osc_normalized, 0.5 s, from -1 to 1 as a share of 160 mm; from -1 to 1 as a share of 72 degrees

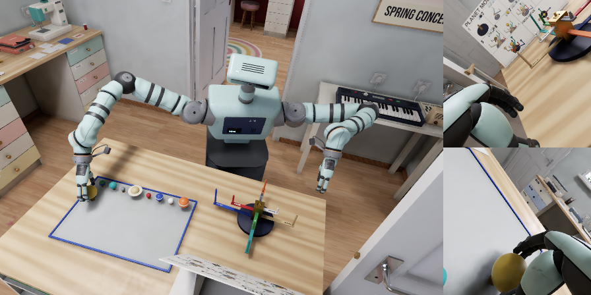R 454 -614 58, 0 0 -100, 100 -7 0, 63, tips 12 2 104, 20 77 106, 6 77 105. L 471 258 111, 0 0 -100, -95 30 0, 44, tips 13 -11 105, 20 -67 106, 5 -68 105. Base. Camera 1120 -212 888, -74 9 -67, 6 100 7

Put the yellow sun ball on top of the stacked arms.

[0.000, 0.000, 0.000, 0.000, 0.000, 0.000, -0.13, 0.000, 0.062, 0.000, 0.000, -0.043, 0.000, 0.000, -0.063, 0.000, 0.000, 0.000, 0.000, 0.000, 0.000, 0.000, -0.10, 0.000, 0.000, 0.000, 0.000, 0.000, 0.000, 0.000, 0.000, 0.000, 0.000, 0.000, 0.000]
